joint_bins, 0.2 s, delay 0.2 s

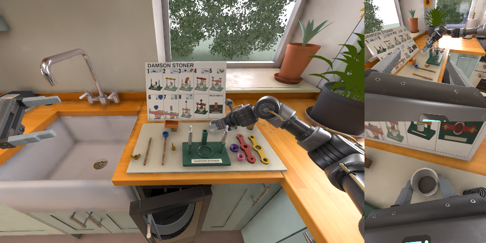R joints 69 36 -59 92 -63 -28 -84, 693 -189 52, 60 35 -72, 50 -87 0, 56. L joints 19 61 32 122 -63 37 -111, 426 342 307, 40 -91 -7, -89 -37 -28, 110. Torso joints 848. Base. Camera 137 -1 510, 79 -1 -62, -1 -100 0

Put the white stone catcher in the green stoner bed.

133 128 129 130 121 129 135 123 128 128 129 128 128 128 128 255 128 128 128 128
